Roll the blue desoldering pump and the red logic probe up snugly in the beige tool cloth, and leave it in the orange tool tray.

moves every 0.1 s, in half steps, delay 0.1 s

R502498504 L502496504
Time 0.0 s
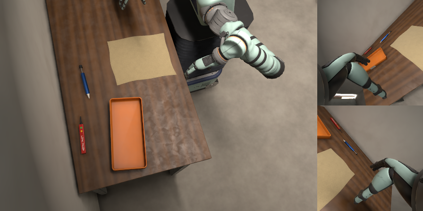C569 R495745457500600500405500468080t513490603i518589604m503590605e498694537 L560737374500600500595500532080t513510603i518411604m503410605e640738384

B500503500
R501496502 B500511498
B501521496
B502532495
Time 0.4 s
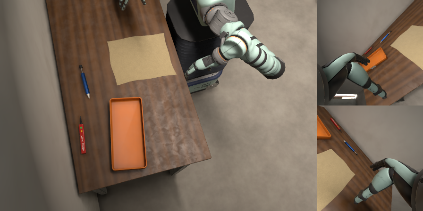C569 R496744454500600500405500468080t513490603i518589604m503590605e499694533 L561736371500600499595500532080t513510603i518411604m503410605e641738380

B502541494
B502549493
B503556492
B503561491
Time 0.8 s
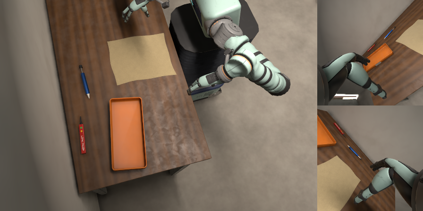C569 R500745435500600500405500470080t513490603i518589604m503590605e506694514 L564737351500600500596500530080t513510603i518411604m503410605e644738358

B503564490
B504566490
B504566490
B503564491
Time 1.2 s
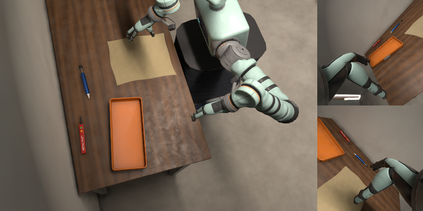C569 R506745409500600500404500473080t513490603i518589604m503590605e513694489 L567737323500600500596500527080t513510603i518411604m503410605e646738329

B503559491
B503553492
B502547493
B502539494
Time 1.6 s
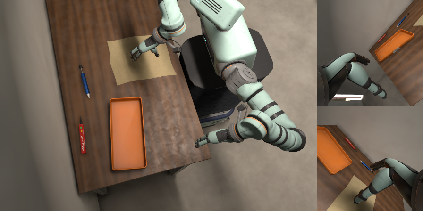C569 R510745388500600500403500476080t513490603i518589604m503590605e519694469 L568737301500600500597500524080t513510603i518411604m503410605e648738305

B501529496
B501518498
B500508499
hold
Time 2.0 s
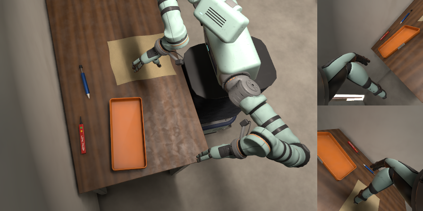C569 R511745380500600500403500477080t513490603i518589604m503590605e521694461 L569737292500600500597500523080t513510603i518411604m503410605e649738296

hold
hold
hold
hold
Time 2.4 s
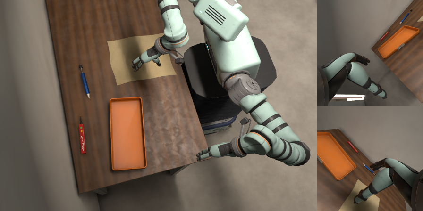C569 R511745381500600500403500477080t513490603i518589604m503590605e522694461 L569737293500600500597500523080t513510603i518411604m503410605e649738296

hold
hold
hold
Le485516489
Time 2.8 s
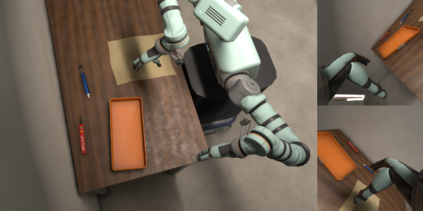C569 R511745381500600500403500476080t513490603i518589604m503590605e522694461 L569737293500600500597500523080t513510603i518411604m503410605e649738296

Le467530479
Le459536476
Le457536477
Le459530481
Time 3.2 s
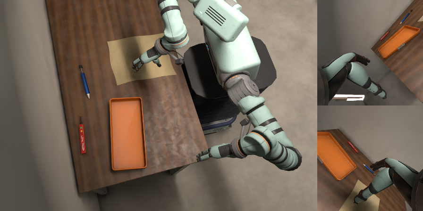C569 R511745381500600500403500476080t513490603i518589604m503590605e522694461 L569737293500600500597500523080t513510603i518411604m503410605e642746291

Le462528483
Le463526485
Lm500501500e461524486
R496500502t500506501i500494501m500494500 L493500505t500494501i500506501m500506500e460518487
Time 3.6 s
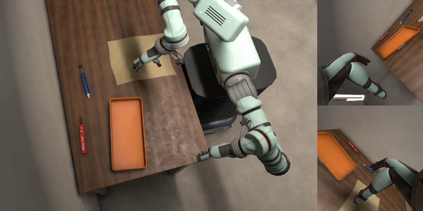C569 R511745381500600500403500477080t513490603i518589604m503590605e522694461 L569737293500600500597500523080t513510603i518411604m503411605e634752288

R487506506t500511501i500489501m500488500 L478506509t500489501i500511501m500512500e467512488
R473516507500498500500t500511501i500488501m500488500e493508503 L456516514t500488501i500512501m500512500e466510491
R458524509t500512500i500489500m500488500e479522507 L434526524499502503500t500488500i500511500m500512500
R450528510500498500500t500511500i500490500m500489500 L417532529t500489500i500510500m500511500
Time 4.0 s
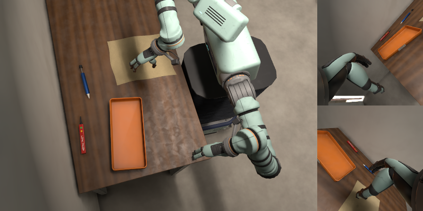C569 R505748382500600501403500476062t513502605i518576606m503577605e519696462 L559741296500600500597500523062t513498605i518424606m503423605e626754286

R446534512t500508500i500496500m500497500 L409536530500502504500i500504500m500503500
R445534513498498501500t500502500m500499500 L409538530t500498500m500501500
R444532511t500502500i500499500m500499500 L409538530500502504500t500498500i500501500m500501500
R445532513500498500500t501511499i500492499m500494499e486520504 L407536531499502507500t500489499i500508499m500505499e455480497
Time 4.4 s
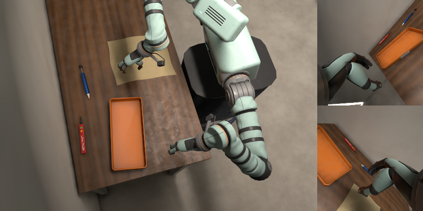C569 R492756383501600500403501474051t513508605i518571606m503572605e514703465 L538750301499600499598501522050t513491605i518428606m504428605e616750284

R445532513501496502500t500502500i500498500m500497500e477536508 L407536531t500498500i500502500m500503500
R448530511t500507500i500496500m500497500 L412534529501502506500t500494500i500504500m500503500
R453528512498498501500t499496500i500502500m500500501 L420532526501502506500t500504500i500498500m500500501e466444506
R456526510498498501500 L428530520501502506500e449480502
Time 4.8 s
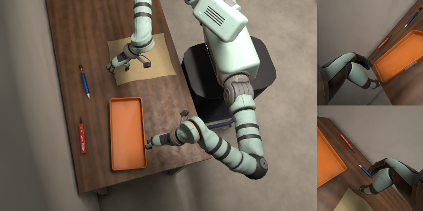C569 R480764385501600501404501472040t513514605i518567605m503568605e509710467 L518759307497600499598503521041t513486604i518433605m504432605e608738285

R452528510498498501500t500496500e491518499 L423532522501502506500t500504500e416544497
R446532510e482536499 L410536528501502506500
R443532509498498501500 L401538534501504506500
R443534514498496501500 L402538535499504507500
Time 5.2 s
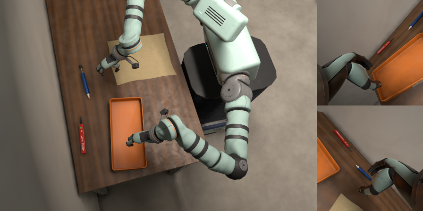C569 R468771386501600500404501471045t513511604i518568605m503568606e506717467 L499767311495600499598505520045t513489604i518431605m504431606e587750285

R445534515 L405536536
R446532512499498503500 L406536534498502505500
R446532510 L407538531
R446534510501498502500 L406540529501502506500
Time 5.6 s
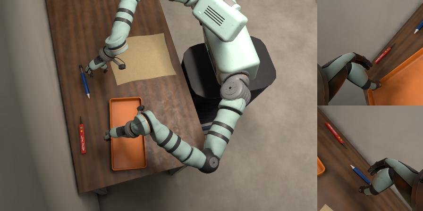C569 R455779389500600500405500469045t513511605i518568605m503568606e503724467 L478775318493600498598507518045t513490604i518431605m504431606e567760293

R449534509 L410542528
R455534506498498501500 L414542524498502505500
R463534501498498501500 L423542513
R469532498 L433544505
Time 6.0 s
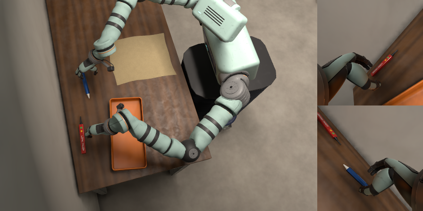C569 R445788389501600500405501468045t513511605i518568605m503568606e502732463 L458785322491600498598509517045t513490604i518431605m504431606e553766305

R474532496 L444546496
R478530494 L453542492500500504500
R483522496 L465532493
R491514499 L479522496
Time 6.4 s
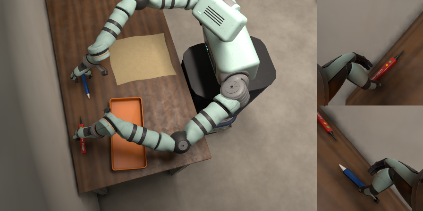C569 R439795388501600500405501468045t513511605i518568605m503568606e501738459 L447794320490600498598510517045t513490604i518431605m504431606e546768312

R496504502 L491510499
hold
hold
hold
hold
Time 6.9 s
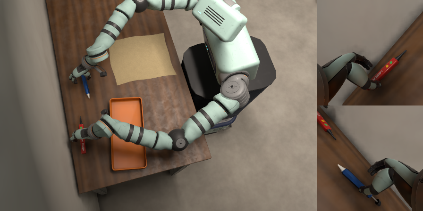C569 R438796388500600500405500467045t513511605i518568605m503568606e501739458 L445796320490599498598511517045t513490604i518431605m504431606e545768313

R503496503
R506494504 L505492502
hold
hold
hold
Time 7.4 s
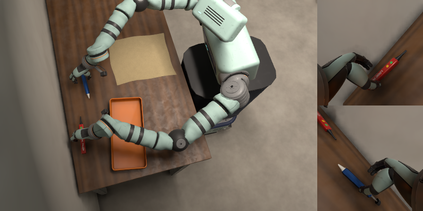C569 R439796388500600500405500467045t513511605i518568605m503568606e501739458 L446795320490599498598511517045t513490604i518431605m504431606e546768313

hold
R503500501 L500498504
R504502500 L500502504
R505504502 L498504505
R505506502 L498506505
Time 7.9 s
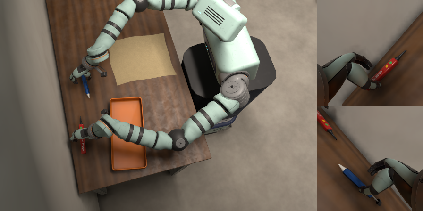C569 R439797388500600500405500467045t513511605i518568605m503568606e501739458 L445797320490599498598511517045t513490604i518431605m504431606e545769314

R505508502 L498504505
R506506499 L498504505
R504506500 L498506505
R504506500 L498506505
